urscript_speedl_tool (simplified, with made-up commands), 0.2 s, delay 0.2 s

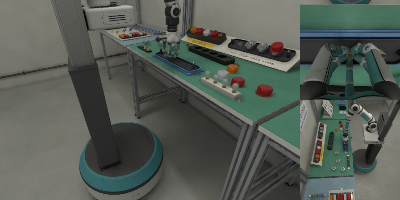R 119 336 1035, 0 100 0, 45 0 89, 17, tips 0 -17 145, 17 -5 145, 11 13 144, -10 11 144, -14 -5 144. Base. Camera 1167, -3 53 85, 100 6 0

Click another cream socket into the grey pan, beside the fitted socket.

speedl(in_tool([0.059, 0.033, -0.113, 0.00, 0.00, 0.00]), a=5)
rq_move(190)
set_thumb([0.000, 0.000, 0.000])
set_index([-0.003, -0.005, 0.000])
set_middle([0.000, 0.000, 0.000])
set_ring([-0.001, 0.002, 0.005])
set_little([-0.002, 0.001, 0.006])
set_base([0.000, 0.000, 0.00])
